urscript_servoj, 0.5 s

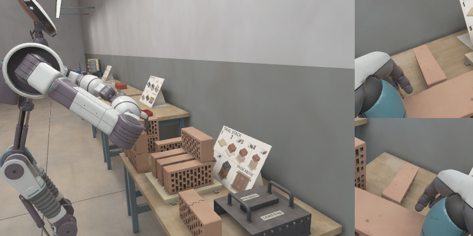R joints 65 40 -74 128 23 -80 86, 547 10 263, -1 25 -97, 100 0 -1, 52, tips 21 8 153, 21 108 155, 8 54 93. L joints 83 69 -94 131 30 -53 86, 549 194 265, 0 -25 -97, -100 1 0, 52, tips 21 -9 153, 22 -108 155, 8 -54 93. Torso joints 525. Base. Camera 53 -1561 752, 42 87 -25, 90 -44 -5
servoj([1.1276, 0.7030, -1.2930, 2.2401, 0.4070, -1.4020, 1.5065]) # right
rq_move(143) # right
set_thumb([0.021, 0.008, 0.153]) # right
set_index([0.021, 0.108, 0.155]) # right
set_middle([0.008, 0.054, 0.093]) # right
servoj([1.4422, 1.2016, -1.6401, 2.2872, 0.5310, -0.9190, 1.5017]) # left
rq_move(144) # left
set_thumb([0.021, -0.009, 0.153]) # left
set_index([0.022, -0.108, 0.155]) # left
set_middle([0.008, -0.054, 0.093]) # left
set_torso([0.525])
set_base([0.000, 0.000, 0.0000])

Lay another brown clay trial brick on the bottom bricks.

servoj([1.1057, 0.7049, -1.3185, 2.2156, 0.3687, -1.3656, 1.5150]) # right
set_thumb([0.021, 0.009, 0.153]) # right
set_middle([0.008, 0.055, 0.092]) # right
servoj([1.3955, 1.1844, -1.6463, 2.2569, 0.4706, -0.8951, 1.5275]) # left
rq_move(143) # left
set_thumb([0.022, -0.009, 0.153]) # left
set_base([0.000, 0.000, 0.0001])
